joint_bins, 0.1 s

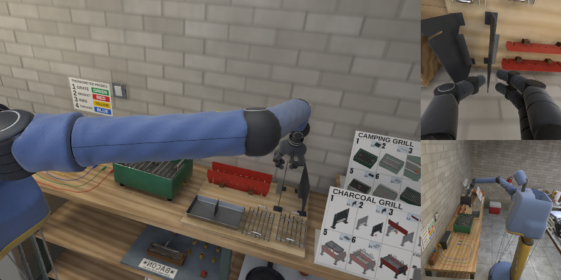R joints 103 63 -118 67 -51 16 1, 920 -744 214, 41 12 -90, -16 99 6, 21, tips 0 -22 176, 15 21 178, -15 21 178. Torso joints 854. Base. Camera -263 -893 932, 80 36 -48, 44 -90 5

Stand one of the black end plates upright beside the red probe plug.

127 128 125 129 132 128 130 19 128 128 128 128 128 128 128 128 128 128 128 128 128
